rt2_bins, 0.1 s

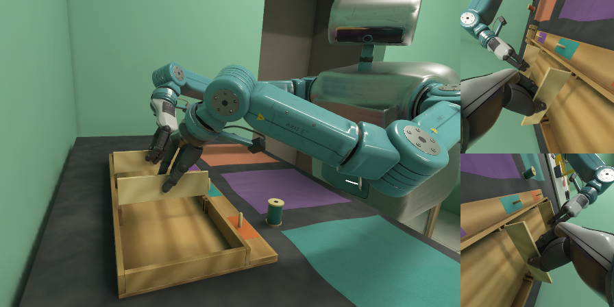R 723 -45 877, 43 4 -90, -10 99 -1, 2, tips 16 35 124, 24 53 125, 6 52 125. L 721 129 877, 45 -1 -89, -1 100 -2, 2, tips 16 -38 125, 24 -55 125, 7 -56 125. Base. Camera 813 633 1087, -38 -88 -28, -92 38 7

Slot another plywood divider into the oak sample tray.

0 128 128 125 128 128 128 255 128 128 128 128 128 128 128 128 128 128 128 125 128 128 128 255 128 128 128 128 128 128 128 128 128 128 128 128
